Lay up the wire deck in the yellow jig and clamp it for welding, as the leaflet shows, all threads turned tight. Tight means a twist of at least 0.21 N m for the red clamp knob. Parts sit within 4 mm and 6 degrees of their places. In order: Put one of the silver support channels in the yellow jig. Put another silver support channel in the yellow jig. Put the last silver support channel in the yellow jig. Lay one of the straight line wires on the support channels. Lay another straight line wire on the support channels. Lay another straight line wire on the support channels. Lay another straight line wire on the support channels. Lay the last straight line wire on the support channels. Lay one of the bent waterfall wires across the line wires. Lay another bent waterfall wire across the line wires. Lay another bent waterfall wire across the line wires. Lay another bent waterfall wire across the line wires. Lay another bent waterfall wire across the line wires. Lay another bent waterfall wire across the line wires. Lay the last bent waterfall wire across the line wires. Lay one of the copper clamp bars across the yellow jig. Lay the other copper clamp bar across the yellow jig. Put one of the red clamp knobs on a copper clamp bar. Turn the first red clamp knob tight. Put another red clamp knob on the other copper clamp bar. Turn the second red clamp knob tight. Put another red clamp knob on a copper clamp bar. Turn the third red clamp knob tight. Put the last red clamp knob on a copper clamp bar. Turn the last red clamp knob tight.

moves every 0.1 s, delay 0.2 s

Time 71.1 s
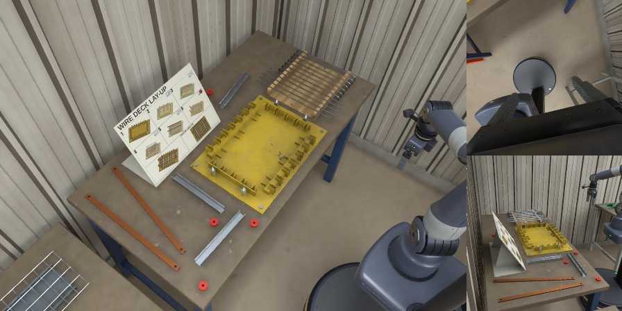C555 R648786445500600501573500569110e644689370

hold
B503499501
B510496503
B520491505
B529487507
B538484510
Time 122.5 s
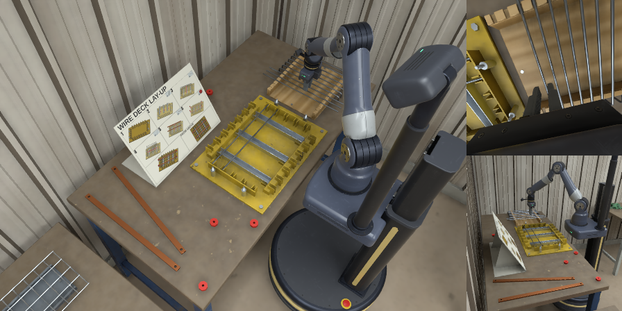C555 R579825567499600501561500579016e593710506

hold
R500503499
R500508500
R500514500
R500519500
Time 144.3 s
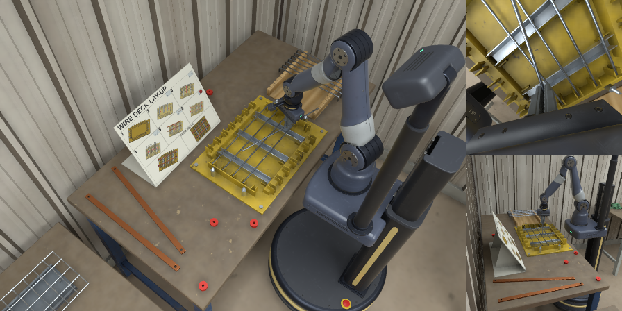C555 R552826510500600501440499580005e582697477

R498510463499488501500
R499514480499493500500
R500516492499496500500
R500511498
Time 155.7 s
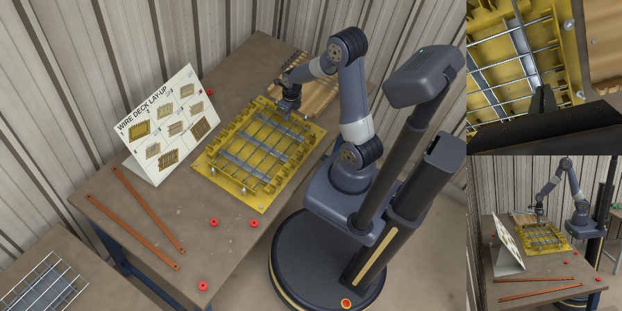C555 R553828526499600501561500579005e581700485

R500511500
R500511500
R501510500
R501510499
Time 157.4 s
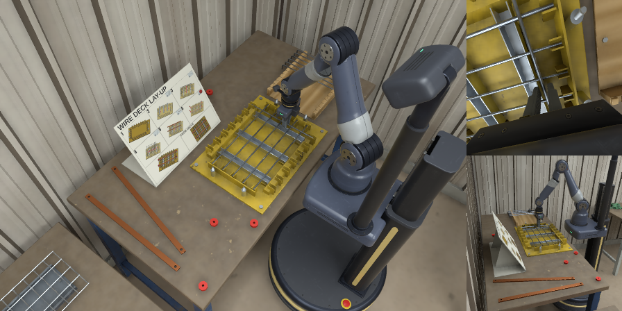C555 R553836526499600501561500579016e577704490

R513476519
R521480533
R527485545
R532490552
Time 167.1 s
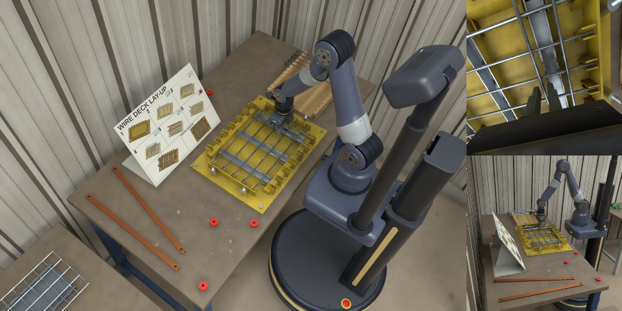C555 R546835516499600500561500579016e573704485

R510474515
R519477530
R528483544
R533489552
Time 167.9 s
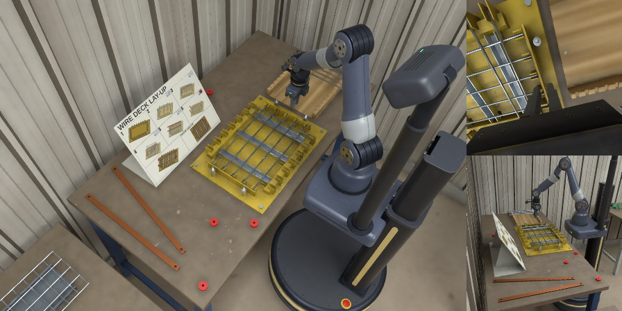C555 R564821542499600500561501579016e586701489

R536501556
R536501557
R535500557
R534501554
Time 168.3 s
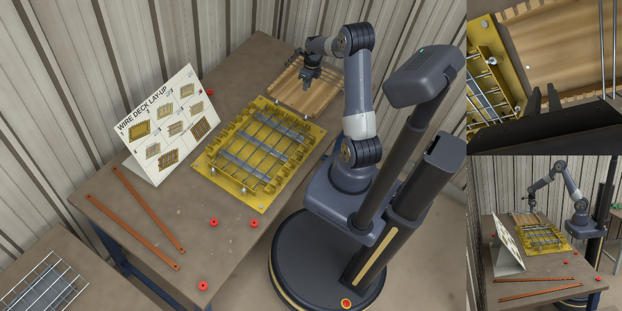C555 R580821567499600500561501579016e593707502

R531502548
R525502539
R517504526
R509507514
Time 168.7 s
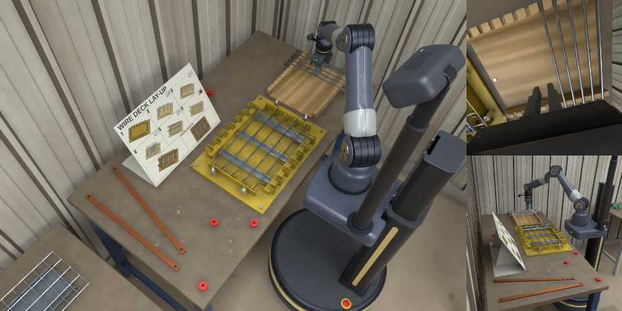C555 R595821589499600500561501579016e599719516

R503507505
hold
R500500500
hold
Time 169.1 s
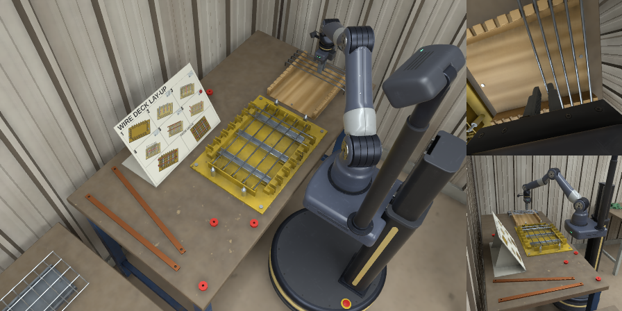C555 R599824595500600500561500579016e602725521

R500500499
hold
hold
R500499498
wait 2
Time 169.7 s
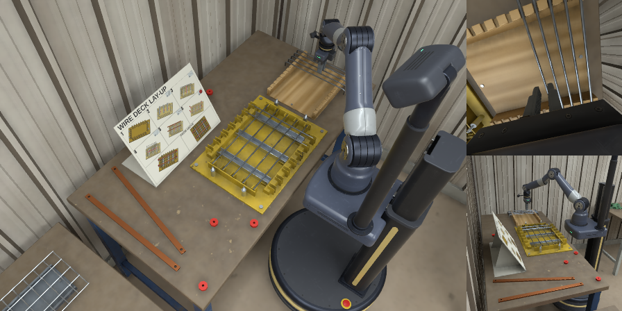C555 R599824595500600500561500579016e602725521

R500499499
hold
R500500499
R500503499
R500508499
R500514500
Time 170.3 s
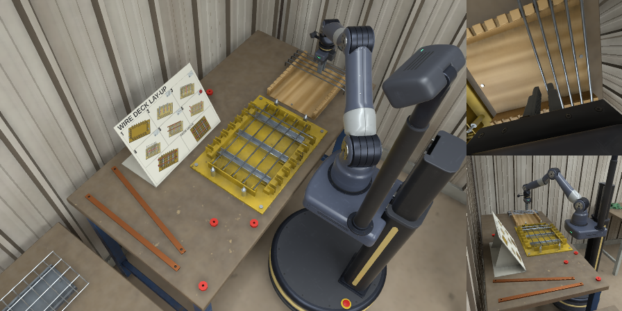C555 R598824595500600501561500579016e602725521

R500519500
R500519500
R500516499
R500512499
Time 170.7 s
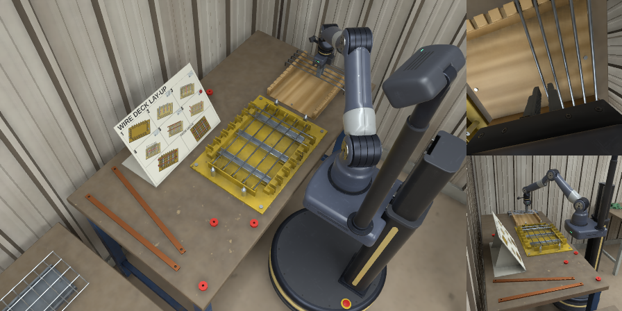C555 R598831595500600500561500579016e601728523

R500509499501500500484
R500504499
hold
hold
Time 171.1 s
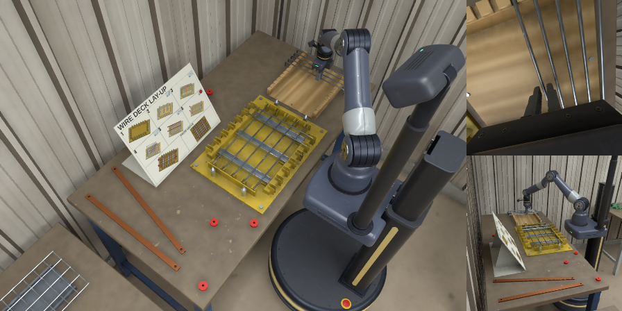C555 R598837595500600501561499579009e601731525

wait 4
R500498500
hold
hold
hold
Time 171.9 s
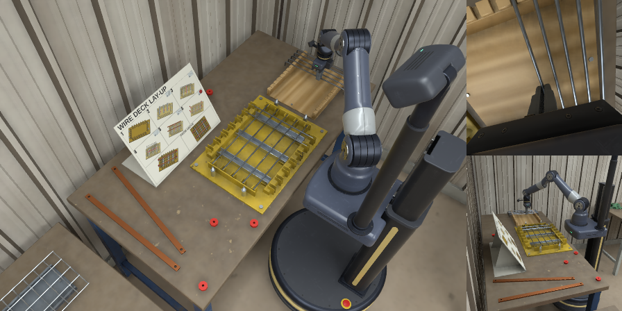C555 R598836595500600501561499579005e601731525

R500494499
R500486499
R499474498
R496465495
R489463489
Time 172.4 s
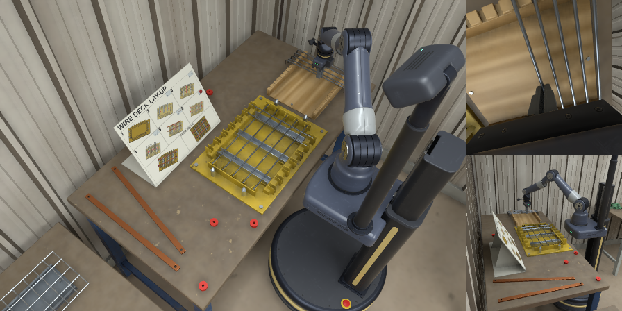C555 R598832595500600501561499579005e601729524

R482467482
R472478473
R464489465
R459497459
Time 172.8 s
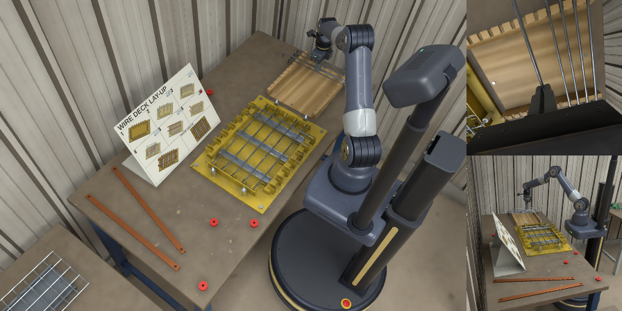C555 R592818590500600502561499579005e599720517

R458499456
R459499452
R462499450
R464499448
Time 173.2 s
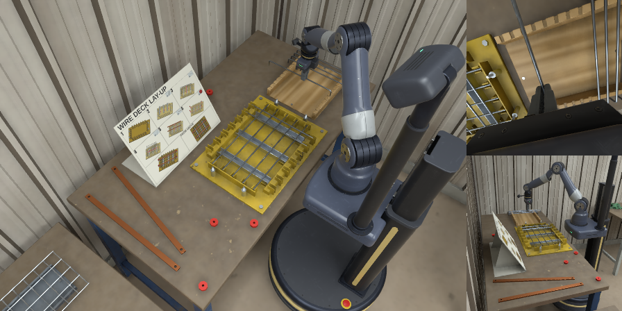C555 R574817572500600502561499579005e591711506

R465499447
R468499447
R471499445
R474499443
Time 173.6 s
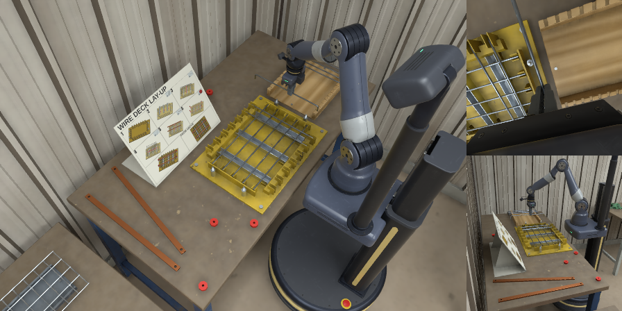C555 R557817550500600502561499579005e585704494

R476500443
R478500442
R481500443
R486505453
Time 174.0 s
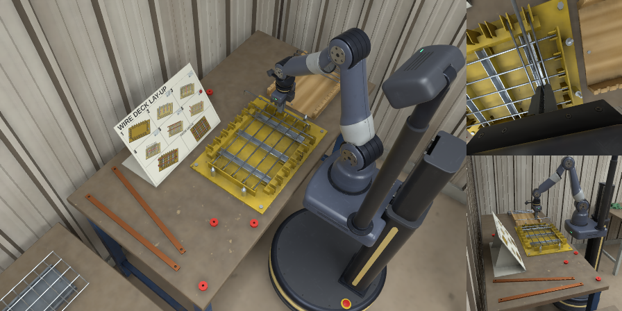C555 R545817525500600501561499579005e581698481

R490510465
R494514481
R497516492
R499510498
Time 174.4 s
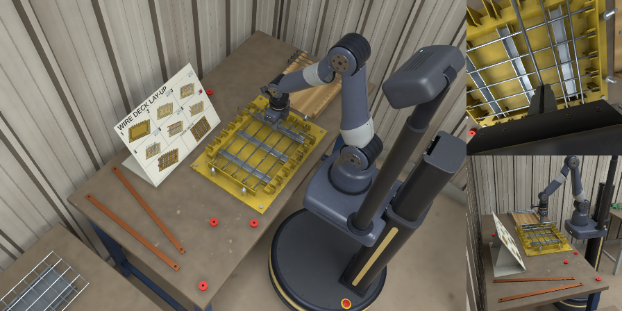C555 R539820506500600501561499579005e579696472

R501503500
hold
hold
hold
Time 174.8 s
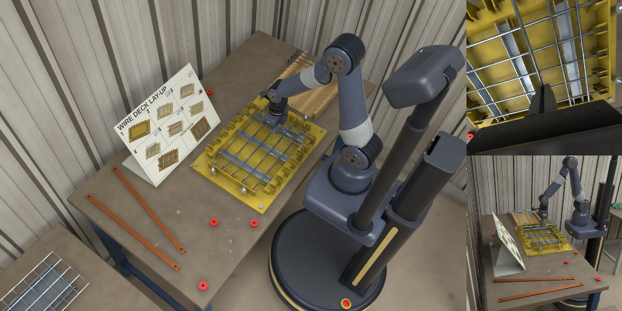C555 R538824505499600501561500579005e576698473

R500499500
R500499501
R500500501
hold
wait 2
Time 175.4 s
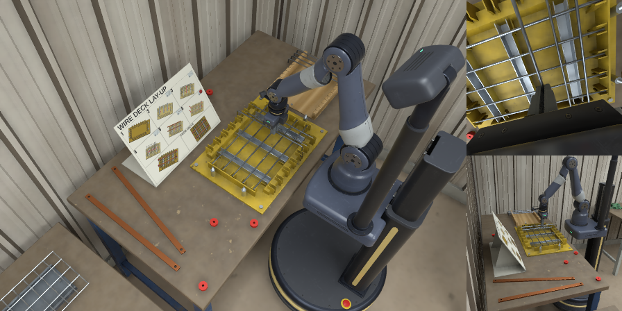C555 R538824505499600501561500579005e576698473

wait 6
R502500500
hold
R501499500
R500499500
hold
hold
hold
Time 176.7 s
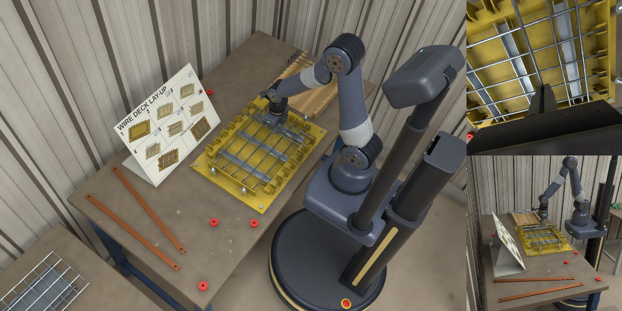C555 R538824505499600501561500579005e576698473

hold
R501503500
R501507500
R501510500
R501511499
R500510500
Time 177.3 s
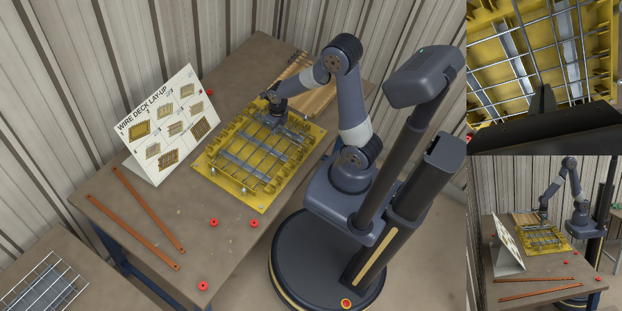C555 R538827505499600501561500579005e575698474

R500510500
R500511500
R501511500
R501511500
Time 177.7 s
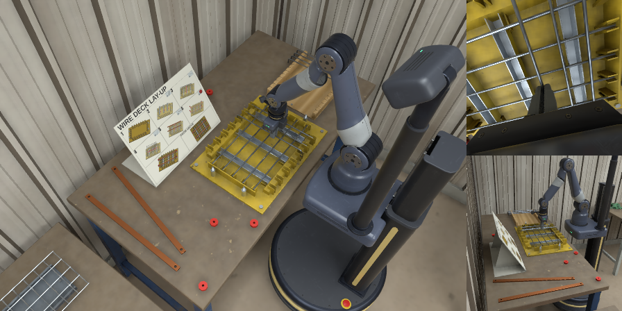C555 R538832505499600501561500579005e572701477

R501510500
R501505500
R501501500
hold
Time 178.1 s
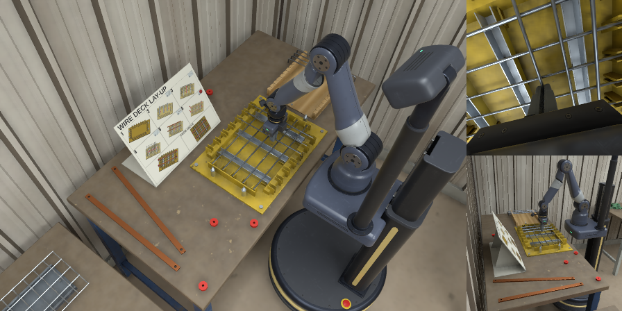C555 R538836505499600501561500579005e568703480

hold
R500499500499500500511
hold
hold
hold
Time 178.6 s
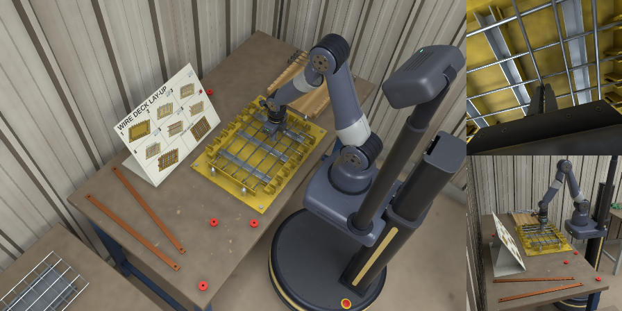C555 R538837506499600500561500579011e568704480

R501499500
R501495500
R501488500
R502481502
R505477506
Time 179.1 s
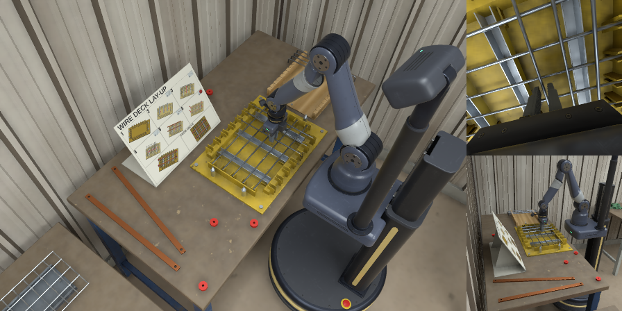C555 R538836505499600500561500579016e568703480

R512476518
R521479531
R528485542
R532490549
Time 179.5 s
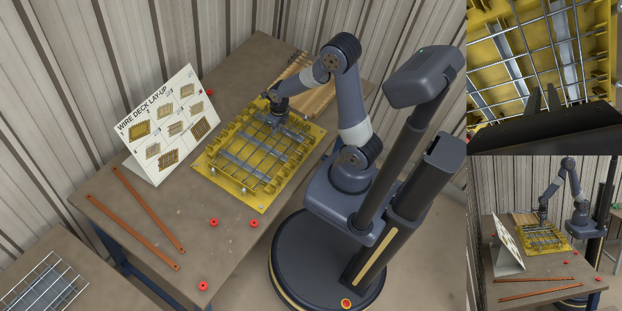C555 R541826509499600500561500579016e576699477

R535495553
R535498553
R535500553
R534500552
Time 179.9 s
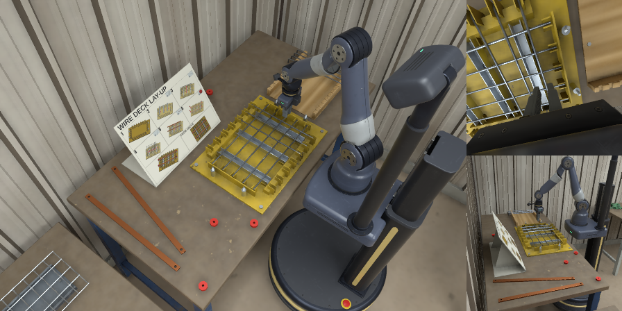C555 R554821529499600500561501579016e584699483

R535500553
R535500553
R534501552501500500500
R534501553
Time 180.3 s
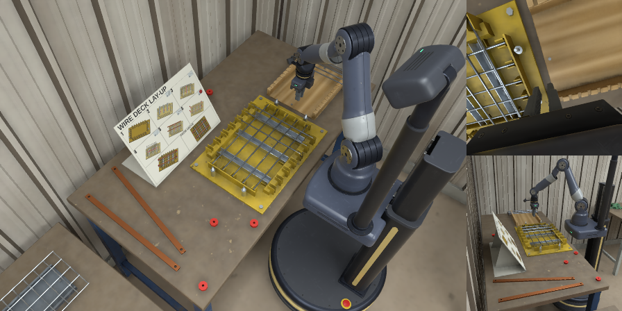C555 R570821552499600500561501579016e589704496

R533500551
R534500552
R533500551
R532501549
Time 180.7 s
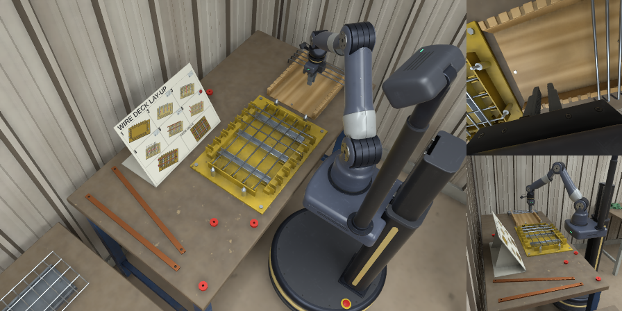C555 R586821575499600500561501579016e596712509

R526502539
R519503529
R511505517
R505507507
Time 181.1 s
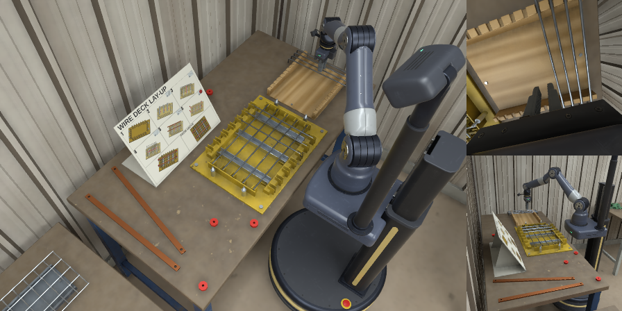C555 R600821596499600500561501579016e602724521

R501505502
hold
hold
hold
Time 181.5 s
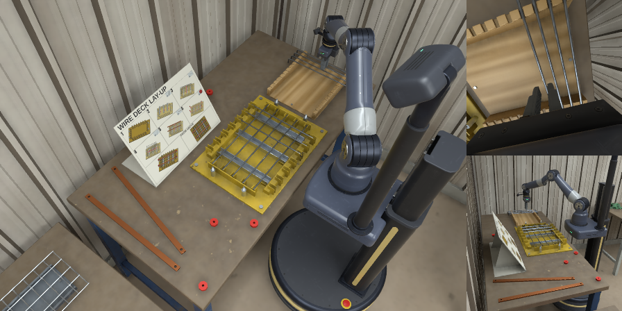C555 R603824601499600500561500579016e604729525

hold
R500499498
hold
R499499498
hold
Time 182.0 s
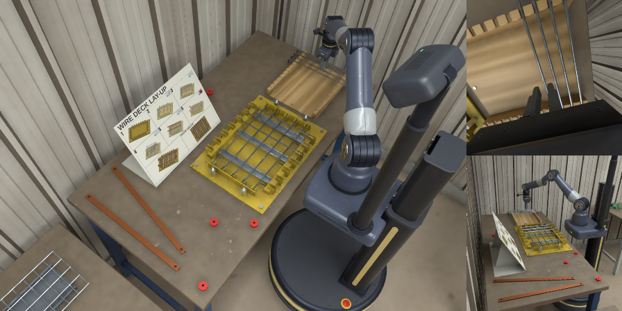C555 R603824600499600501561500579016e604729524

R500499499
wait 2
R500503499
R500508499
R499515499
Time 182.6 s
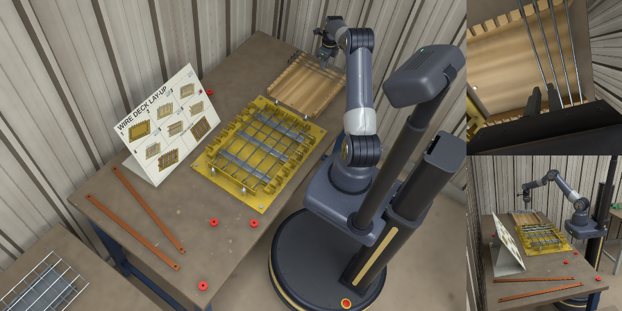C555 R603824600499600501561500579016e604729524

R499519500
R499518500
R499516499
R500512499
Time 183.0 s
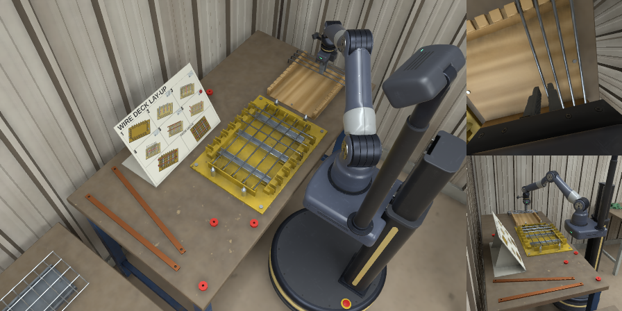C555 R602831601499600500561500579016e604732526

R500509499501500500484
hold
R500501499500500500500
hold
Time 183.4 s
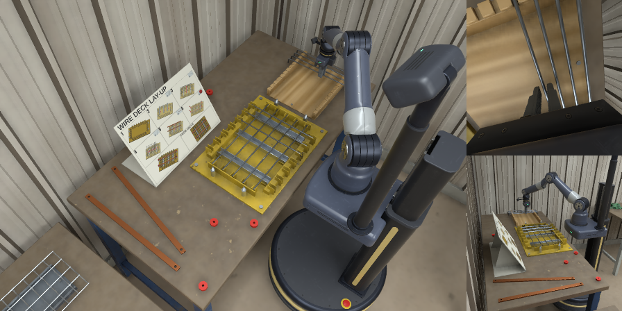C555 R602836601499600501561499579010e603735528

hold
hold
R500493499
R500486498
R498473497
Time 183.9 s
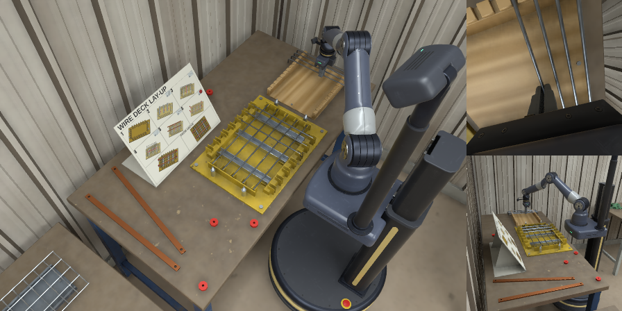C555 R602836601499600501561500579005e603735528

R495464494
R487462488
R479468479
R470480469
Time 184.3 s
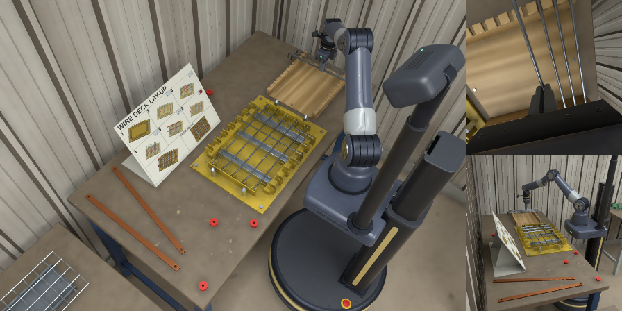C555 R600824599499600501561500579005e603729524

R462490461
R458496456
R457499453
R458499451
